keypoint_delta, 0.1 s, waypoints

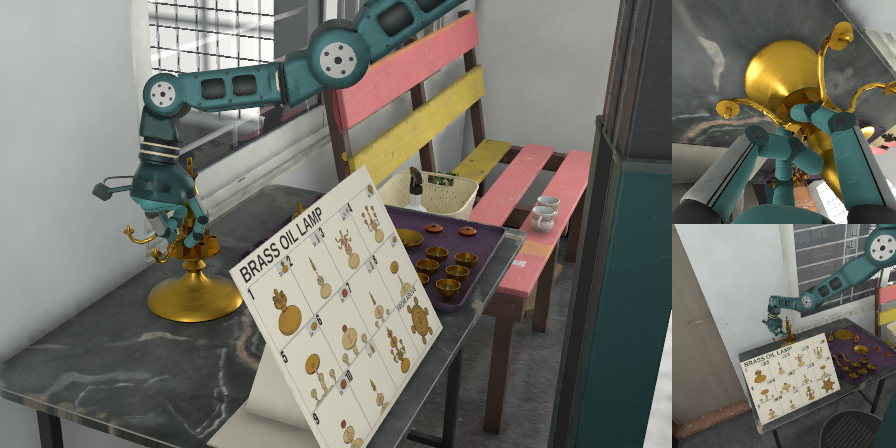R -242 587 1270, 12 95 28, 37 -31 87, 27, tips 0 30 106, 15 9 153, -16 9 152. Base. Camera 718, 1 40 92, 100 -3 0

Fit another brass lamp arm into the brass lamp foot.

R500458500498502496501500504t500500500i500500500m500500500 B500500500
